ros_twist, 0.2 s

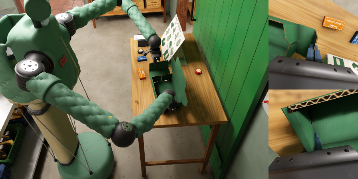R 792 59 19, 14 33 -93, -28 92 29, 9. L 658 345 177, -1 5 -100, -30 95 5, 2. Base. Camera 748 -1007 1263, -14 70 -70, 99 12 -7

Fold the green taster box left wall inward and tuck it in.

right_twist: {linear: {x: -0.005, y: 0.012, z: 0.003}, angular: {x: -0.58, y: -0.19, z: 0.03}}
right_gripper: {position: 0.006}
left_twist: {linear: {x: 0.002, y: -0.006, z: -0.070}, angular: {x: -0.05, y: -0.03, z: 0.00}}
left_gripper: {position: 0.000}
cmd_vel: {linear: {x: 0.000, y: 0.000}, angular: {z: 0.00}}
